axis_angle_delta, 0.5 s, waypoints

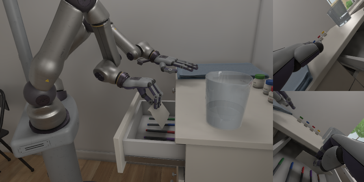R 435 -354 127, 36 -34 -87, 63 -59 50, 0, tips 16 42 137, 23 56 138, 5 57 138, -12 54 134. L 628 -192 146, 31 -30 -90, -46 79 -42, 50, tips 61 -98 79, 33 -159 105, 6 -170 111, -22 -160 106. Camera 132 -960 450, 32 87 -36, 93 -37 -7

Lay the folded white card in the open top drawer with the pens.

right position: 0.5 -1.1 -3.9; rotation: 0.65 0.76 -0.01 5.8; thumb: 0.1 1.4 -0.5; index: -0.1 -1.0 -0.4; middle: 0.0 -0.3 -0.2; ring: 0.0 -0.1 0.0
left position: 0.0 0.0 0.0; gripper: 5.0; thumb: 0.0 0.0 0.0; index: 0.0 0.0 0.0; middle: 0.0 0.0 0.0; ring: 0.1 0.1 0.0
